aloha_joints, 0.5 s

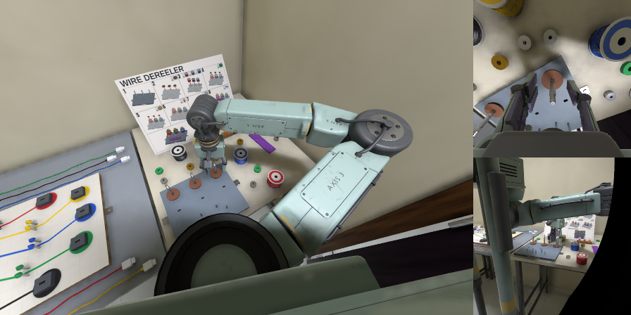R joints 66 99 -85 136 -80 87 -102, 561 14 836, 0 0 -100, -15 -99 0, 54. Torso joints 618. Base. Head -10 54. Camera 229 -12 1338, 58 -10 -81, -17 -99 0
[1.156, 1.728, -1.490, 2.366, -1.404, 1.513, -1.780, 0.45, 0.618, 0.000, 0.000, 0.000, -0.166, 0.938]

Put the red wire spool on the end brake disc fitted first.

[1.356, 1.769, -1.232, 2.346, -1.192, 1.664, -1.949, 0.59, 0.618, 0.000, 0.000, 0.000, -0.166, 0.938]
